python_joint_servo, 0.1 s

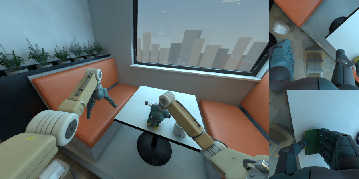R joints 17 37 110 40 -104 69, 514 -360 871, 27 5 -96, 62 -78 13, 38, tips 0 -35 181, 43 28 184, 14 28 184, -14 28 184, -43 28 184. L joints 78 -3 35 12 -106 115, 679 -1 981, 0 0 -100, 0 -100 0, 156, tips 0 97 180, 43 -93 183, 14 -93 183, -14 -93 183, -43 -93 183. Torso joints 508. Camera 111 -37 1432, 81 -32 -49, -37 -93 0
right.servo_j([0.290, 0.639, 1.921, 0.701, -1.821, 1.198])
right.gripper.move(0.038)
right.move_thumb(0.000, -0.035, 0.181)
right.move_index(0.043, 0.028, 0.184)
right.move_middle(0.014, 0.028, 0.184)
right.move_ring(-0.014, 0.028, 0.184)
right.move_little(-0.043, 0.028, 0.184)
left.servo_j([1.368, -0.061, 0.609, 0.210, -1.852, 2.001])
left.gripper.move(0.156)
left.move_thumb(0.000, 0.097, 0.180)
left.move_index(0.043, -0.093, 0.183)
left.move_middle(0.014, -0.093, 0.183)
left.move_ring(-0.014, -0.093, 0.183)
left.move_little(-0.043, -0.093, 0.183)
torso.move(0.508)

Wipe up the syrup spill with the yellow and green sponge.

right.servo_j([0.285, 0.631, 1.913, 0.694, -1.813, 1.189])
right.gripper.move(0.023)
right.move_thumb(0.000, -0.030, 0.180)
right.move_index(0.043, 0.025, 0.183)
right.move_middle(0.014, 0.025, 0.183)
right.move_ring(-0.014, 0.025, 0.183)
right.move_little(-0.043, 0.025, 0.183)
left.servo_j([1.369, -0.060, 0.607, 0.211, -1.851, 2.001])
